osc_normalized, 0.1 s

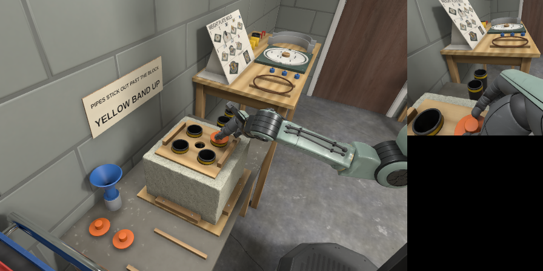R 659 -7 248, 64 2 -77, 0 -100 -3, 18, tips 20 30 149, 20 81 150, 8 53 84, -13 49 75. Base. Camera 416 674 800, 33 -71 -62, -89 -46 6

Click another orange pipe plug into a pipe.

[-0.015, 0.010, 0.066, 0.000, 0.000, 0.000, 0.64, 0.000, 0.000, 0.000, 0.000, 0.000, 0.000, 0.000, 0.000, 0.000, 0.000, -0.002, 0.009, 0.000, 0.000, 0.000]
